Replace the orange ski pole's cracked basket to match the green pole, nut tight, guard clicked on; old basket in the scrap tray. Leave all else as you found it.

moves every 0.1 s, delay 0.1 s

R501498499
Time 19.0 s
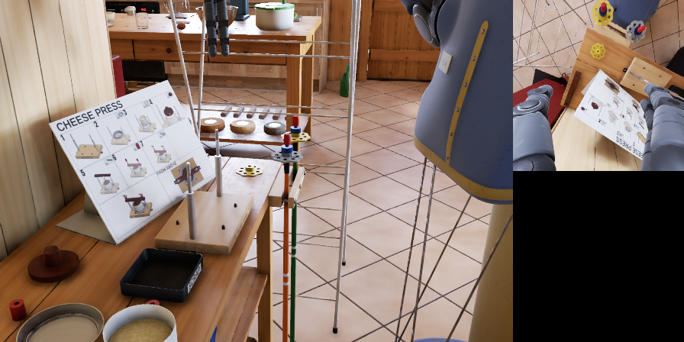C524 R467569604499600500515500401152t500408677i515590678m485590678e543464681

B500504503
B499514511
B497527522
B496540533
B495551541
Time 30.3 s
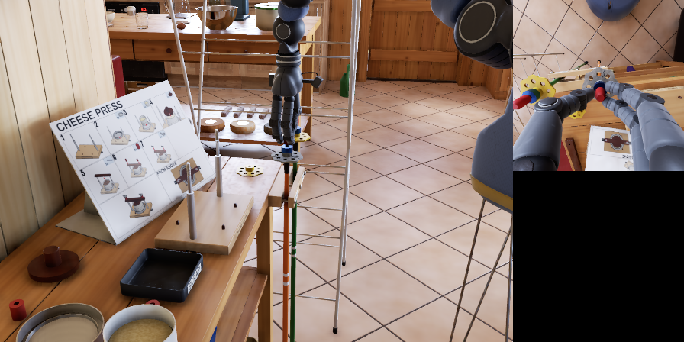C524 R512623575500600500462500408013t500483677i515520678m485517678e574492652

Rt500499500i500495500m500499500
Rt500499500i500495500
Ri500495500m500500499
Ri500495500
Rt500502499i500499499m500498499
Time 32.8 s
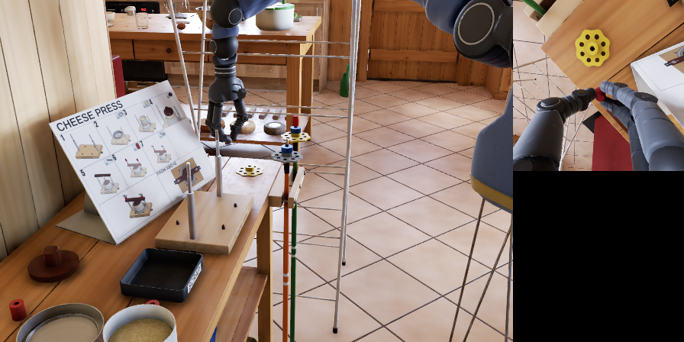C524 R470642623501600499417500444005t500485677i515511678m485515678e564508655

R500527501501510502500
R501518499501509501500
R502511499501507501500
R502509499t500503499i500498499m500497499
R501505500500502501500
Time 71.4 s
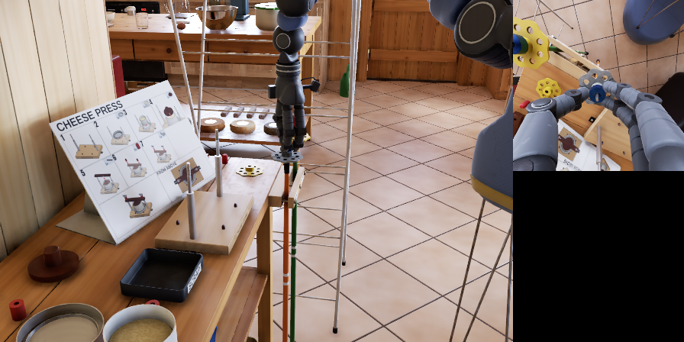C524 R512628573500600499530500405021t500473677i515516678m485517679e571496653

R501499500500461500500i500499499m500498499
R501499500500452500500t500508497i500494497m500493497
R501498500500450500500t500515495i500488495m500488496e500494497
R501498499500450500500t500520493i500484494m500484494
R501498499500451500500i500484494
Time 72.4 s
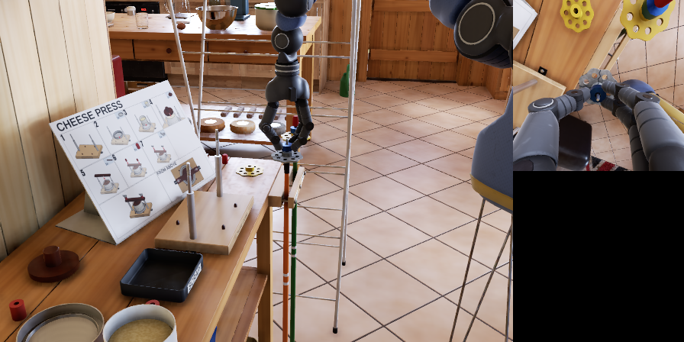C524 R512628574500600499594500535016t500476676i515514678m485515678e571493651

R501498498500451500500
R501498498499450500500
R502498498499449500500
R502498498499449500500
R502498498500450500500e499495497
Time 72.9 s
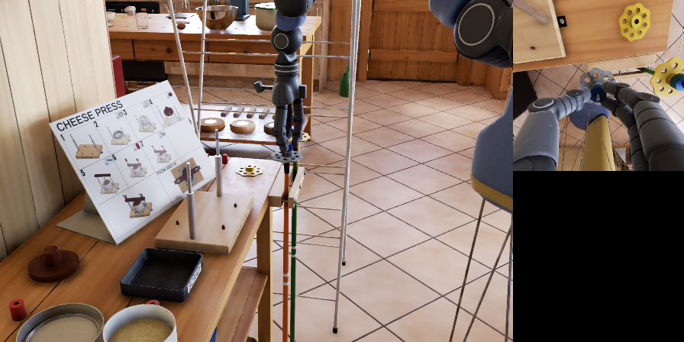C524 R512628574501600500531500595016t500476676i515515678m485515678e570492650

R502498498500450500500
R502498498499450500500
R502498498499450500500
R502498498499451500500
R502497498499455500500
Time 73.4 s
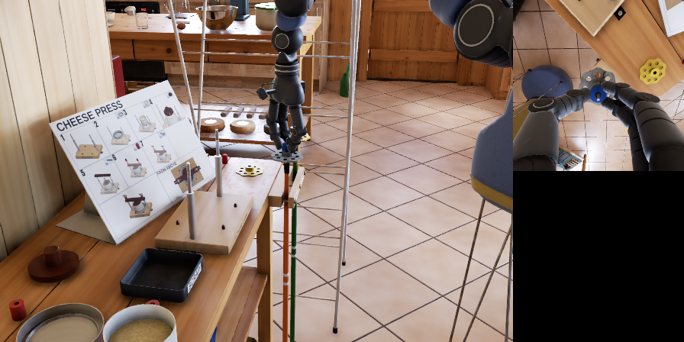C524 R512628574500600501445499584016t500476676i515515678m485515678e570489649

R502495498500472500500
R502493498500489500500
hold
R503496499
hold
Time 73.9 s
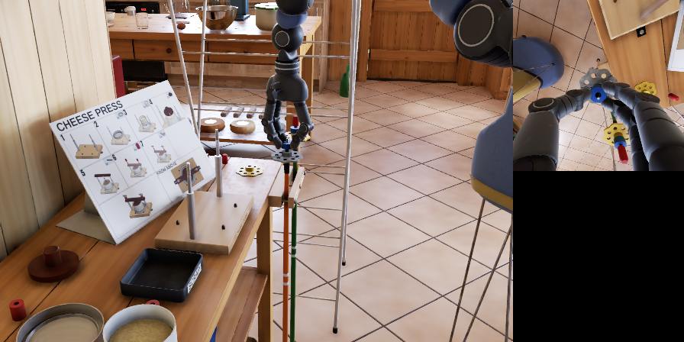C524 R512626574500600501420499560016t500477676i515515678m485515678e570488648

hold
R502492499500503499500t500516494
R502485499500505499500t500514494i500486494m500486494
R502477498500507500500t500513495i500487495m500487495
R501475499500509500500t500511496i500489496m500490496
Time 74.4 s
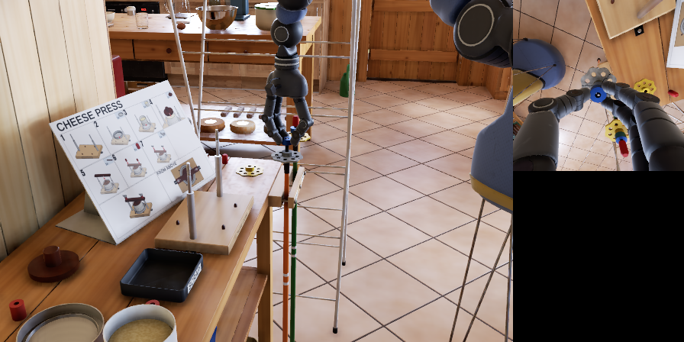C524 R512623574501600501422500563016t500476676i515515678m485515678e572486648

R494481501500510500500t500508497i500492497m500492497
R485492504500510500500m500493497
R476507507500510500500i500493497
R470518509500509500500
R467526509500509500500
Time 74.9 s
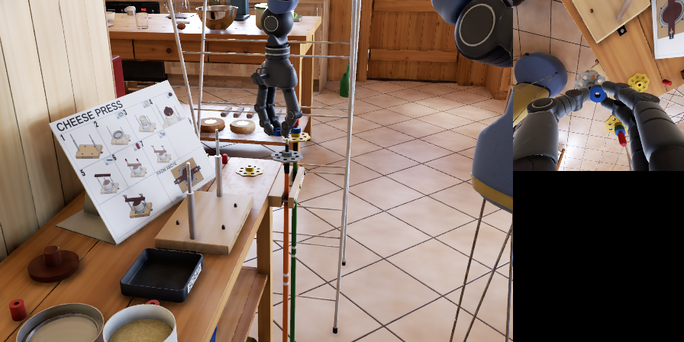C524 R505619576501600500435500576017t500475676i515514678m485515678e572484647

R467530509500510501500
R469534509501510501500t500511497i500491497m500492497e471531502
R471536508501510501500t500512496m500491497e472533502
R477538506501509501500
R483539505500509501500i500490496
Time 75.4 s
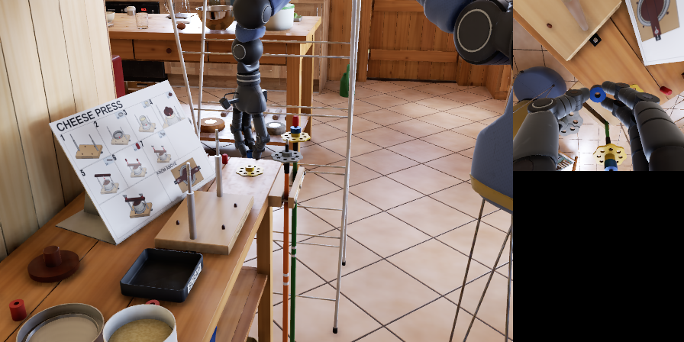C524 R487637580501600500449501586017t500475676i515514678m485515678e557499647

R490536503500510501500
R496530501501510501500
R500522499501509502500
R502517499500508501500t500510497i500492497m500492497
R502511499500506501500t500509497i500493497m500493497
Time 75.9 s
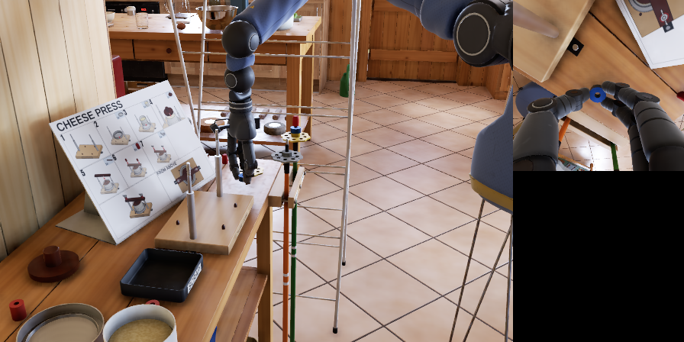C524 R483654582501600500464500593017t500475676i515514678m485515678e550515649

R501508499t500508498i500494498m500494498
R501506499
R501504500500501500500t500506498i500495498m500495498
R501501500t500502499i500498499m500498499
Rt500499500i500501500m500501500
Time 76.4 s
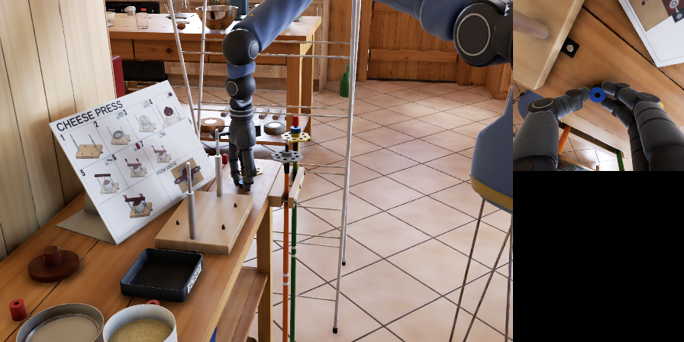C524 R483658582501600500469500595017t500475676i515514678m485515678e549519650

Rt500498500i500503500m500502500
Rt500497500i500504500m500504500
Rt500496500i500505500m500505500
Rt500490500i500516500m500515500
Rt500489500i500517500m500516500
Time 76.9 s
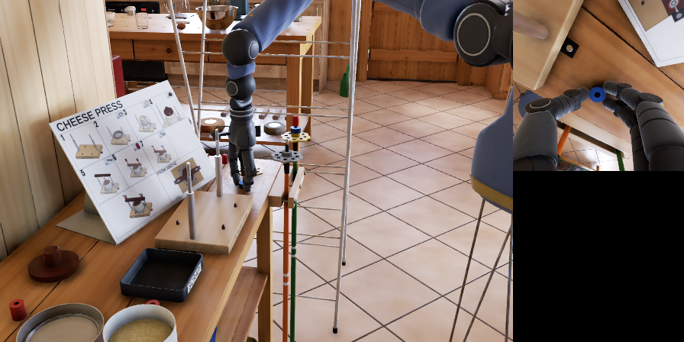C524 R483658582501600500469500595024t500472676i515518677m485519678e549520650

Rt500489501i500517501m500516500
Rt500493501i500512501m500511500
Rt500502501i500502501m500501501
Rt500504500i500497500m500497500
Rt500505500i500496501
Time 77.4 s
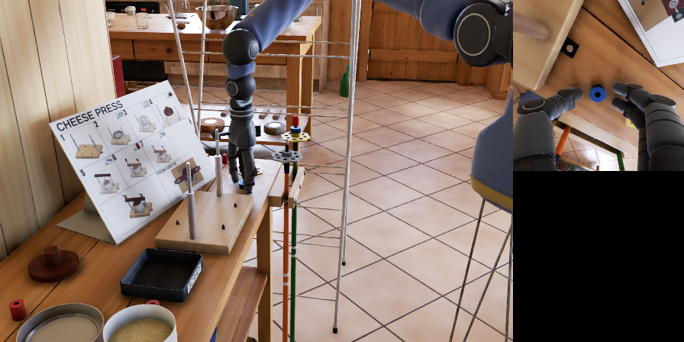C524 R483658581501600500469500595050t500462677i515534678m485535678e549520650

Rt500506500m500496500
Rt500503499i500499500m500498500
Rt500508498i500494499m500494499
Rt500512497i500490498m500490498
Rt500512497i500489498m500490498
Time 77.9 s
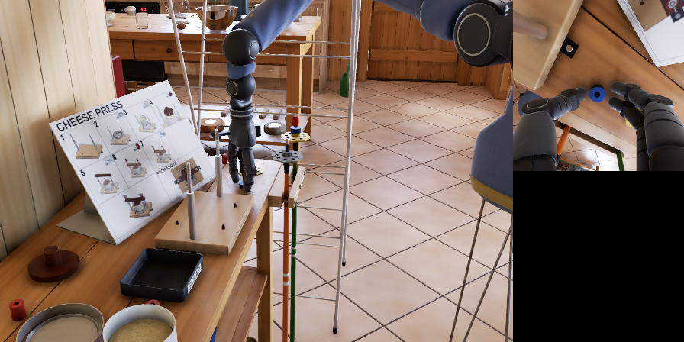C524 R483658582500600500469500595037t500470676i515530678m485529677e549520650

Rt500497502i500502501m500503501
hold
Ri500508502
Rt500494501i500506502
Ri500505501
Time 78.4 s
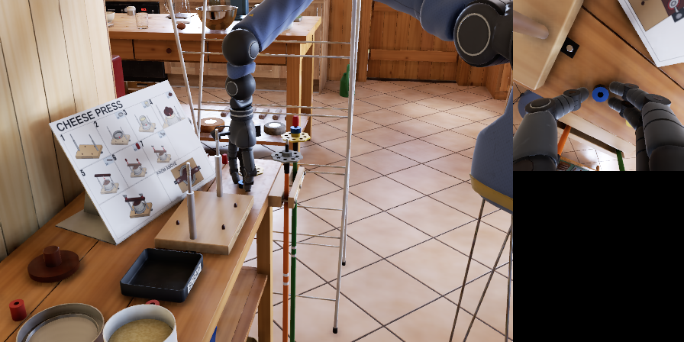C524 R483658582501600500469500595034t500471676i515528678m485529678e549520650

R501498500t500496500
R501491500500501500500i500505501
R502481499500502500500t500499500
R504469498500504500500t500501500i500499500
R508461497500506500500t500504500i500495499m500496500
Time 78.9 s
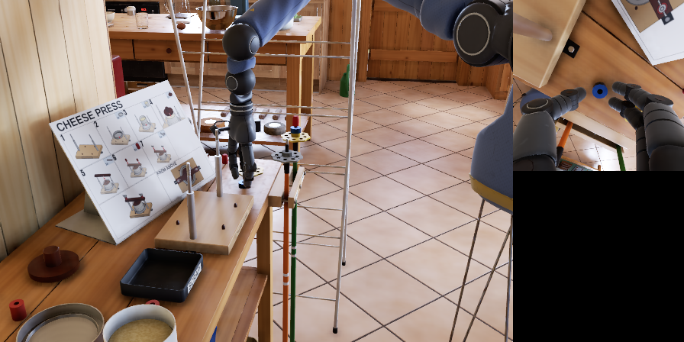C524 R483653582501600500471500596041t500467677i515533679m485529678e550517650

R516455495500506500500t500505500i500494499m500495500
R525454492500506500500t500505500i500494500
R534458489500506500500t500501500i500499500m500499500
R539462488500507499500t500504499i500497499m500497499
R541467487500507499500t500501500i500499500m500499500
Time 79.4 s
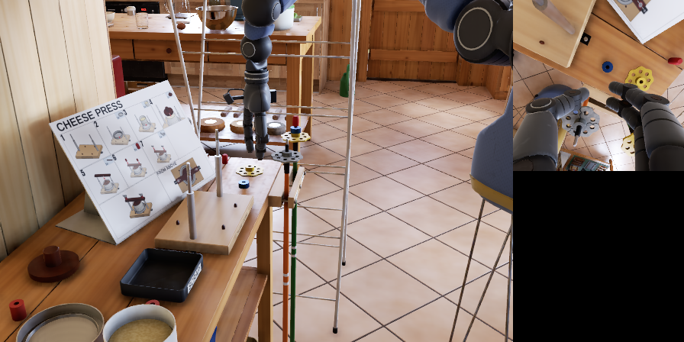C524 R495632578500600500481500598031t500472676i515527678m485525678e560498649

R541472487500506499500t500505499i500496499m500497499
R535484489500506499500t500507498i500494499m500495499
R526497492500506499500t500501500i500499500m500499500
R515511495500506499500t500497501i500501501m500502501
R506518497500505499500
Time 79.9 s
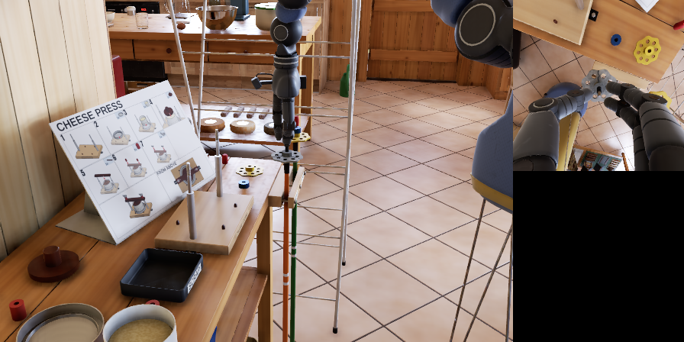C524 R512624573500600501493499600022t500478675i515522677m485521677e571488649

R501517499500504499500
R501513499
R502508499
R502506499
hold
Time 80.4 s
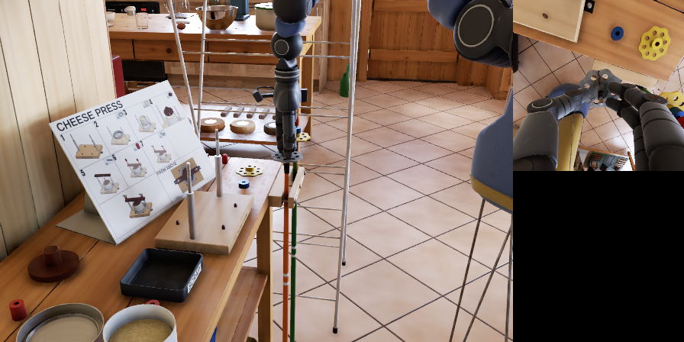C524 R512631573501600501497499600027t500474676i515524678m485524678e567494650

hold
Rt500504500i500495500m500495500
hold
Rt500504500i500499500m500495500
R501500499t500504500i500502500m500495500
Rt500504500m500495500
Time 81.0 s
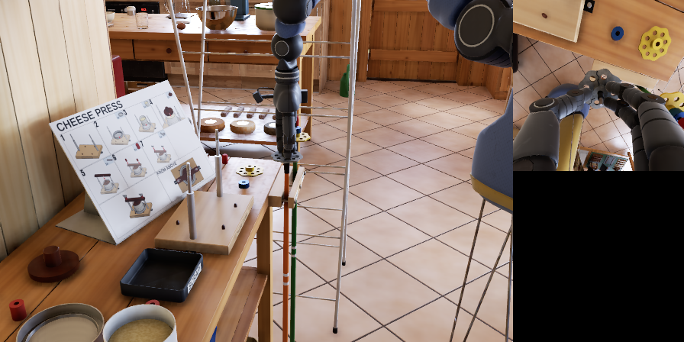C524 R512632573501600501497499600021t500477676i515522678m485520678e567494650

Rt500504500m500495500
Rt500504500m500500499
Rt500501500i500498500m500498499
Rt500504498i500495499m500496498
Rt500507497i500492498m500492498
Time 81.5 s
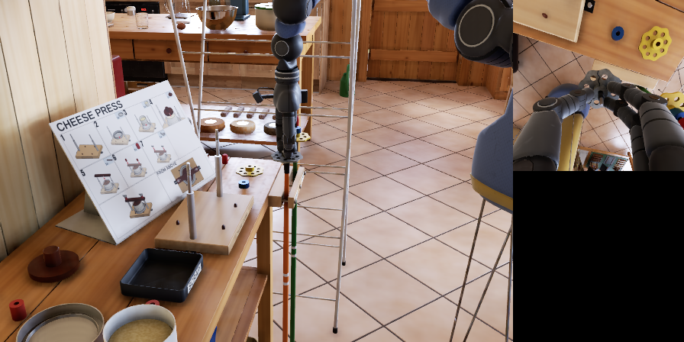C524 R512632573501600500497500600017t500481677i515524678m485518678e567494650

Rt500508497m500492497
Rm500492497
Rm500492498
hold
hold
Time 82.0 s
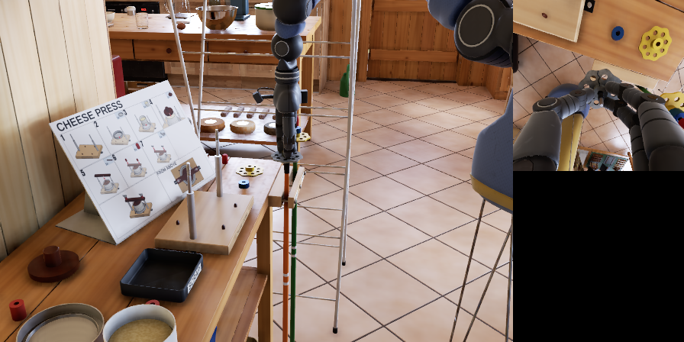C524 R512632573501600500497500600014t500482676i515520677m485516678e567494650

R501498499
R501497499
R501493499500501500500
R501488499
R501482499500502501500
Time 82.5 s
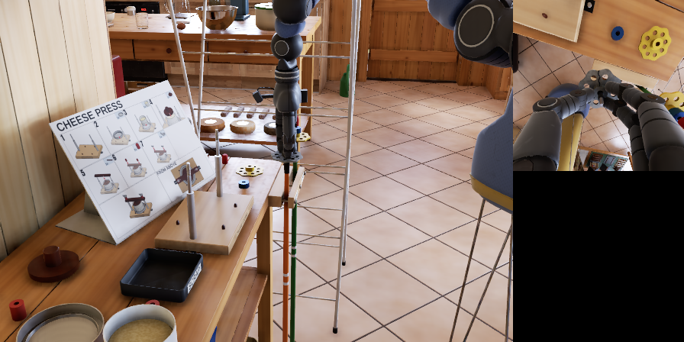C524 R512631573501600500498500600014t500482676i515520677m485516678e567494650

R501477499500503501500
R501469499500503500500
R502465497500503500500
R505468486500503500500
R508477473500503500500
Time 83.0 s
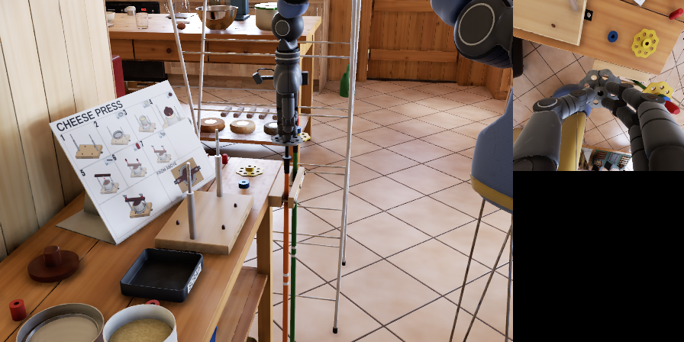C524 R512618572500600500503500600013t500482676i515520677m485516678e574486648

R508487464500502499500
R506493460500502499500e469511494
R505497459e465514493
R503499463499502500500e469507488
R501500464499502500500e471498483
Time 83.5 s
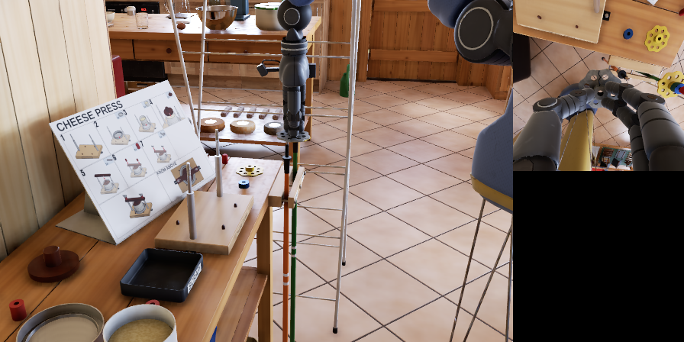C524 R515612555501600501506499600013t500482676i515520677m485516678e562486643

R500499465499502500500e471501483
R498500466e471501482
R496501467499502500500e472495477
R494502467e474489472
R492502464499502500500e474487468
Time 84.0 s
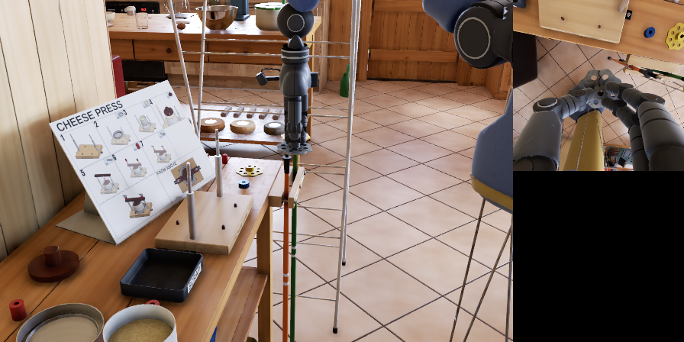C524 R514612537501600501510499600013t500482676i515520677m485516678e546482630

R489503461499502501500e472487462
R486504458499502501500e470487458
R481505454499503500500e467490453
R476506452499503500500
R470508452499503501500
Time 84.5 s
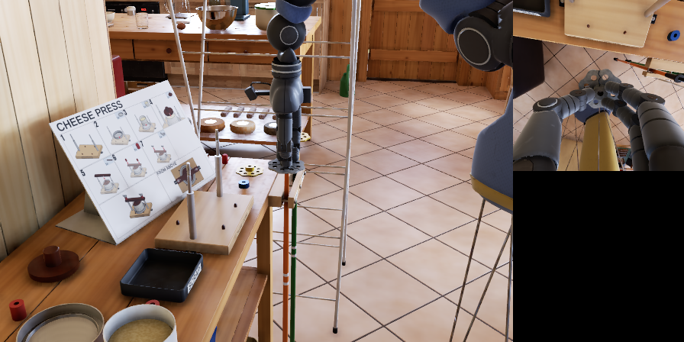C524 R508615516501600501514499599013t500482676i515520677m485516678e530472605

R466509453499503501500
R463509457499503501500
R460509460499503501500e473510461
R457510463499503501500e470524473
R454511467499503501500e470530478
